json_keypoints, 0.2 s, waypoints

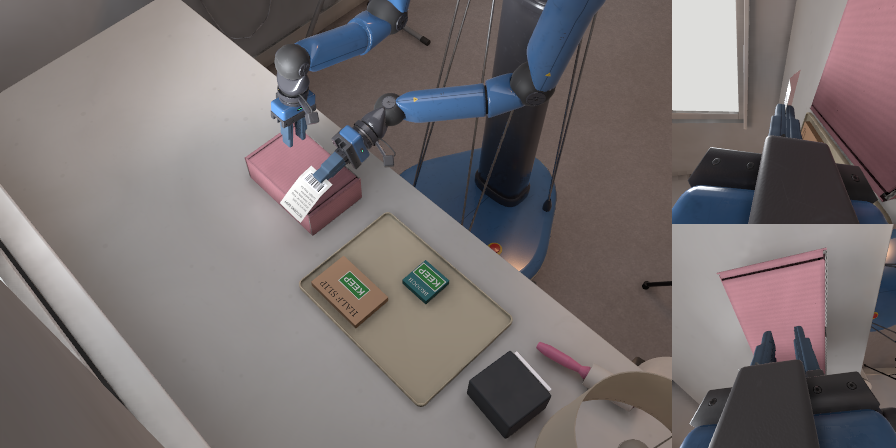R 527 -181 152, 14 0 -99, -99 2 -14, 28. L 563 -45 155, 97 -3 -25, -25 1 -97, 0. Base. Camera 1125 766 1455, -32 -45 -84, -73 67 -8
{"right": {"points": [510.1, -180.8, 270.9, 550.7, -181.9, 155.4, 503.2, -180.8, 148.7]}, "left": {"points": [446.4, -41.7, 184.7, 560.2, -44.9, 145.4, 565.2, -45.1, 164.9]}, "base": [0.0, 0.0, 0.000]}

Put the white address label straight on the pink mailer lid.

{"right": {"points": [509.7, -180.2, 270.9, 550.3, -181.2, 155.5, 502.7, -180.2, 148.7]}, "left": {"points": [446.6, -53.4, 186.7, 559.9, -57.0, 146.0, 565.1, -57.1, 165.3]}}
